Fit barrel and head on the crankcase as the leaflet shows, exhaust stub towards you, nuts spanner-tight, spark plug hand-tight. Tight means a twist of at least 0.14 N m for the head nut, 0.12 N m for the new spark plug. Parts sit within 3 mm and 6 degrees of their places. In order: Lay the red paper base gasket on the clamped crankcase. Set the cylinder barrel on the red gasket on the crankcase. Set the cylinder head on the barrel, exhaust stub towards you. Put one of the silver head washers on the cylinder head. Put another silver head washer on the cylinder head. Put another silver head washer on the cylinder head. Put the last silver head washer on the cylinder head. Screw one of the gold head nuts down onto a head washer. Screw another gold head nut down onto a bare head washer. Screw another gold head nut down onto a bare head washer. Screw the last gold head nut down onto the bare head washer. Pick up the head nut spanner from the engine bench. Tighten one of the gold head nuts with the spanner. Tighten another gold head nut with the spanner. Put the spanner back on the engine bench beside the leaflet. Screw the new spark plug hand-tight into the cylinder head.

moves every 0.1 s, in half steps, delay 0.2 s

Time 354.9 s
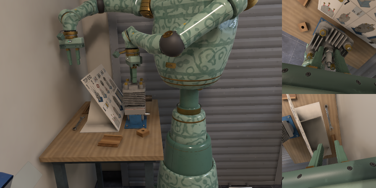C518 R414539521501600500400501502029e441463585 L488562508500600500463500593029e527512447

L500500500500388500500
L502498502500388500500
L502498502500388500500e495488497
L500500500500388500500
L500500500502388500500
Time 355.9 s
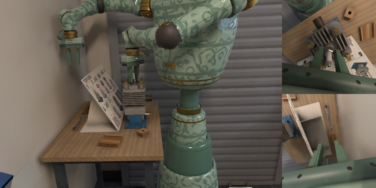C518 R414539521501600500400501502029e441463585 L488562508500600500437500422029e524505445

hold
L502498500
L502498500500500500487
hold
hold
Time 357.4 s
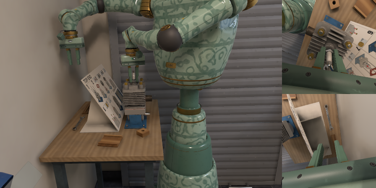C518 R414539521500600500400500502029e441463585 L489562508500600500400500493020e525507446

L500500498498608500500
L500500498498606500500
L500500498498606500500
L500500498498606500500e507514507
L500500498498606500500
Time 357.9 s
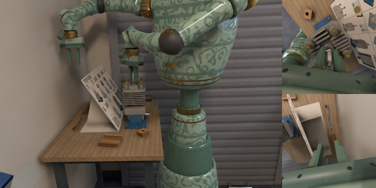C518 R414539521500600500400500502029e441464585 L489562508501600500439500580020e526510447

L498500500498602502500
L498500500498576502500
L498500500498550500500
L498500500500538500500
L498500500500536502500
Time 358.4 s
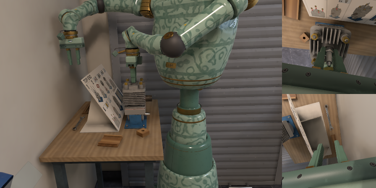C518 R414539521500600500400500502029e441463585 L489562508501600500519500598020e528513448

L498500500498536502500e505508503
L498500500500532500500
L498500500500520502500
L498500500500506502510
L498500500500500500509
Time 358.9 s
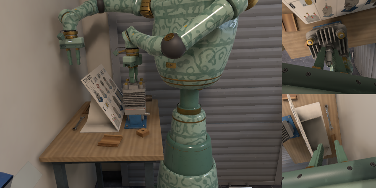C518 R414539521500600500400500502029e441464585 L489562508501600500549500587020e528514448

L500500500
hold
L502498502500492502500
L502498502500454502500
L500500500500412500500
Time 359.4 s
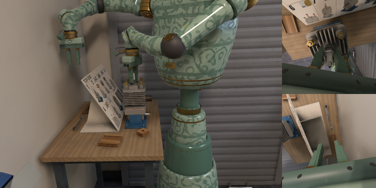C518 R414539521501600500400501502029e441463585 L488562508500600500549500587029e528514448

L500500500500392500500e495492497
L502500500500386500500
L502498500500388500500
L500498500502388500500e495490497
L500500500502388500500
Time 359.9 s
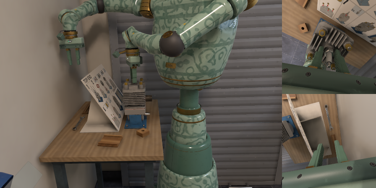C518 R414539521501600500400501502029e441464585 L488562508500600499467500594029e527512447

L502500500500388500500
L502500500500388500500
L500498502500394500500e495490497
L500498500500434500500
L502498502500478500500
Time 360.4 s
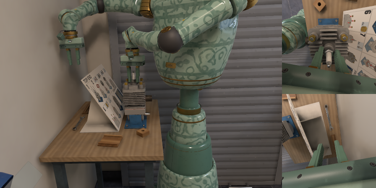C518 R414539521501600500400501502029e441463585 L488562508500600500402500519029e525508446

L502500500
hold
L500500500500500500487
hold
hold
hold
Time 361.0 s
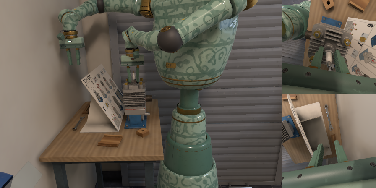C518 R414539521501600500400501502029e441464585 L488562508500600499400500500027e525508446

L500498500500506500500
L500498500500532500500
L500500500500560500500
L500500500500574500500
L500498500500574500500
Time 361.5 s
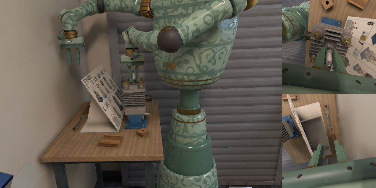C518 R414539521501600500400501502029e441464585 L489562508500600500400500510020e525508446

L500500500500566500500
L500500500500554500500e505512505
L500500500500548500500
L500498500500548500500
L500498500500548500500
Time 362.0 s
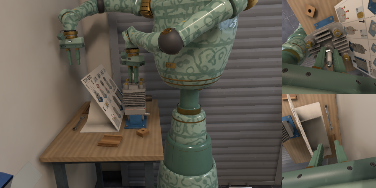C518 R414539521501600500400501502029e441464585 L489562508500600500425500566020e526510447

L500498500500546500500
L500498500500536500500
L500498500500524500500
L500500500500490500500
hold
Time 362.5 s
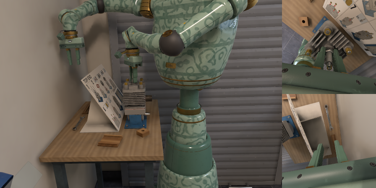C518 R414539521501600500400500502029e441464585 L489562508500600500456500590020e527511447

hold
hold
hold
L502500500500500500514
hold
hold
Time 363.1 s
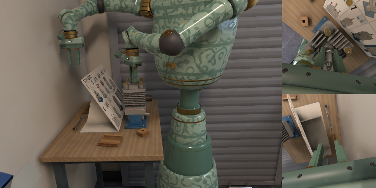C518 R414539521501600500400501502029e441464585 L488562508500600500453500588020e527511447

hold
L500490502
L500472502
L502458500
L502454500
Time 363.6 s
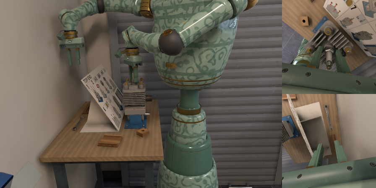C518 R414539521501600500400501502029e441464585 L488561508500600500453500588034e526511447

L501448494500500500505
L499440482
L498440462500500500514e494464464
L498454438
L498468427500500498507
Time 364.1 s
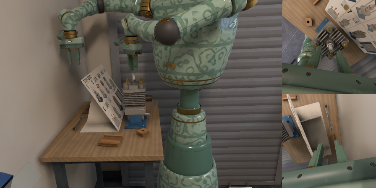C518 R414539521501600500400501502029e441464585 L488547505500600500453500588052e523501443

L498476436
L499486460500500500500
L501494484
hold
hold
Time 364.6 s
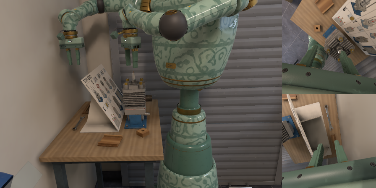C518 R414539521501600500400501502029e441464585 L488540490500600501453499588060e525496430

L500500500
hold
hold
hold
hold
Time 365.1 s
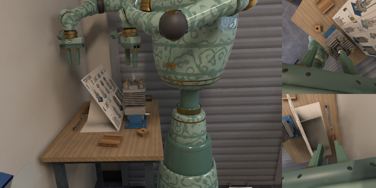C518 R414539521501600500400501502029e441464585 L488540490500600500453500588060e526496430

hold
hold
hold
hold
hold
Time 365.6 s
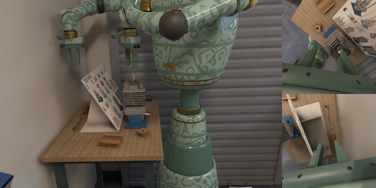C518 R414539521501600500400501502029e441464585 L488540490500600500453500588060e525496430

done
